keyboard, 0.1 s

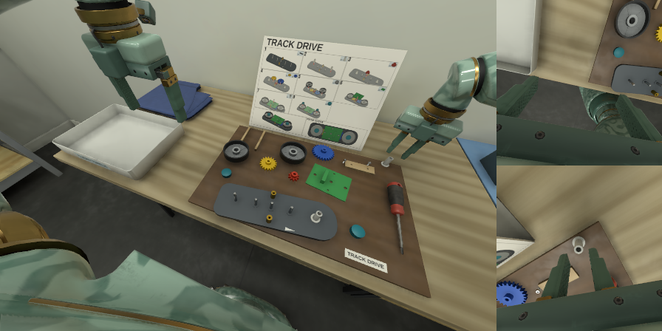R 442 354 338, -1 100 0, 76 1 -65, 28. L -187 188 299, 0 100 0, 93 0 -36, 110. Base. Camera 425, 0 78 63, 100 0 0

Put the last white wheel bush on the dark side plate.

R> f1
